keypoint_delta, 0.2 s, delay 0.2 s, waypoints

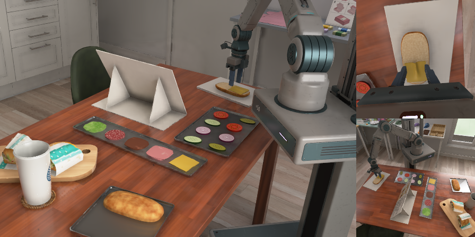R 292 651 1687, -1 100 0, 66 1 75, 48. Base. Camera 717, 2 45 89, 100 -5 0

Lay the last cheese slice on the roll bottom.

R500498500 B500500500
